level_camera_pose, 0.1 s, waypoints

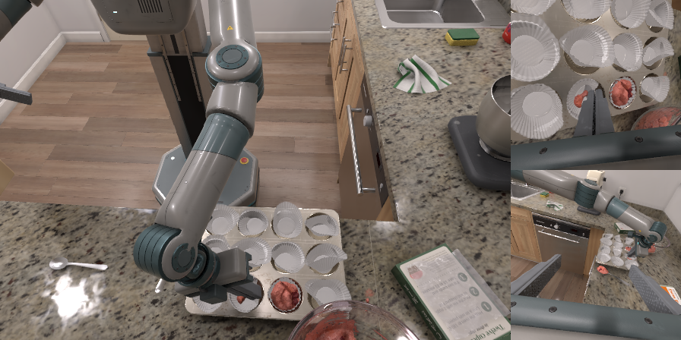R -461 375 410, 90 44 3, 6 -4 -100, 128. L -38 659 189, 44 90 3, 90 -44 7, 1. Camera 693, -4 80 60, 100 5 0
R385594352590544503506496400128 L491665297544590503590456507001

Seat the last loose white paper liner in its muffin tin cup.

L490664297544590503590456507012
